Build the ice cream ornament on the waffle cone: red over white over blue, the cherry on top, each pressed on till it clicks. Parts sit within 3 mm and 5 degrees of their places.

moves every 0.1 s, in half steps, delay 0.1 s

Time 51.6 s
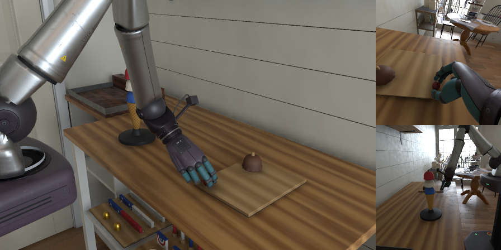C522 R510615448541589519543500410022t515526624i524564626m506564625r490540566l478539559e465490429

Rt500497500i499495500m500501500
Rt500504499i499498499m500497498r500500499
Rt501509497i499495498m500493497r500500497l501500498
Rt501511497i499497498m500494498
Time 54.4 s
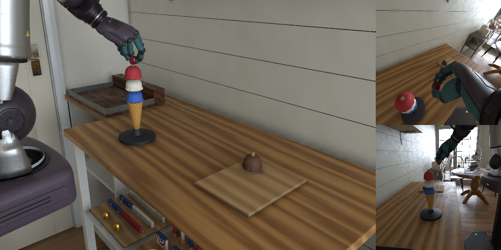C522 R456545508517589542593499464018t515527624i524559625m506562626r490543556l478542551e424467411

R452498578e539522569
R470502550503494501500
hold
hold
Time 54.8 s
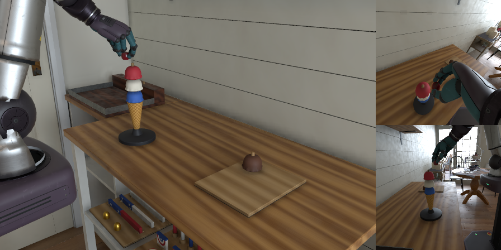C522 R449545520514589543595500470018t515527624i524559625m506562626r490543556l478542551e430471421

hold
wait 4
R502498495
hold
hold
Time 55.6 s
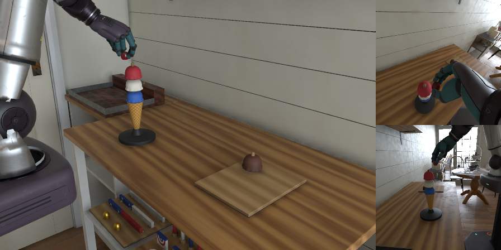C522 R449545521514589544596500470018t515527624i524559625m506562626r490543556l478542551e431471422

hold
hold
R510502522499500503500
R519506544497500503500
R525514557498500505500
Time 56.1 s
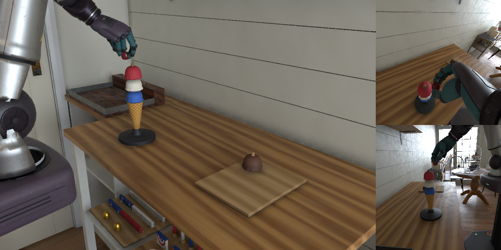C522 R449545522513589544596500470018t515527624i524559625m506562626r490543556l478542551e431471423

R523520551498500505500
R514518533
R508514516
R501514504
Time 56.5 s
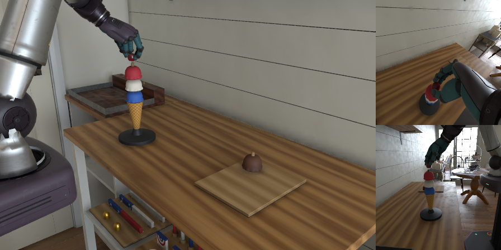C522 R453548530511590542595502470018t515527624i524559625m506562626r490543556l478542551e436475431

R500514500
R501516497
R501516497
R500512496
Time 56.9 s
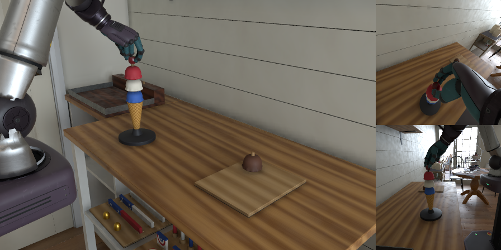C522 R453550530511590542595502470018t515527624i524559625m506562626r490543556l478542551e437476433

hold
hold
hold
hold
R501500497t502520494i498492498m500490496r499500501l500500501
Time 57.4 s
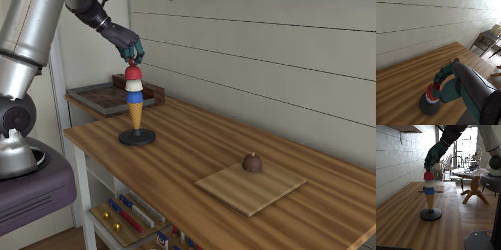C522 R453552530511590542595502470018t515527624i524559625m506562626r490543556l478542551e437476433

R500504496t504532488i497486495m499484493
R499512496t504537484i497483493m499481491
R498522494t504537483i497482492m499480490
R498530494t505539481i496481492m500479489r500500499l501500499
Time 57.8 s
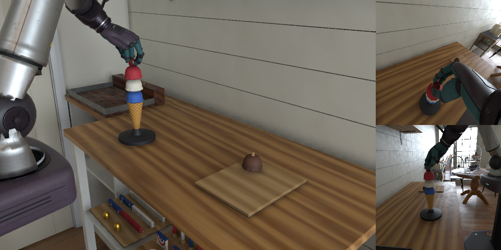C522 R452552530511590543595502470015t515529624i525558625m505561626r489543557l478542552e437476433

R497536493t505543478i495480491m500477488
R500538494t506546474i493476488m501475486
Rt506548472m500474485
Rt504547473i490478489
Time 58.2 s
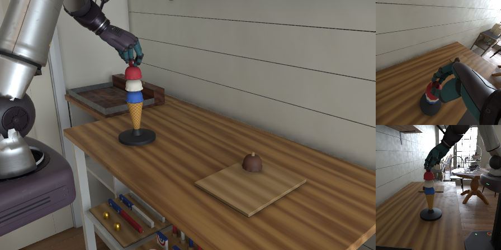C522 R452553530512589544595502470015t518529624i528558625m506561626r490543556l478542551e437476433

Rt504546474m499475486
Rt503545475
Rt503543477i493477490m499476487
R501532497t502534485i494483493m500482491
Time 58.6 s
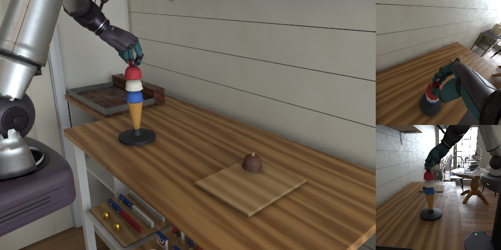C522 R452553530512589545596502470015t518530624i526559625m505561626r490543556l478542551e437476433

R502514499t500512497i499494498m500494498
R504496500t501499500i503499500m500501500
R505490502t500497500i502502500m499503500
R504488499t499496500i501504500m500506500
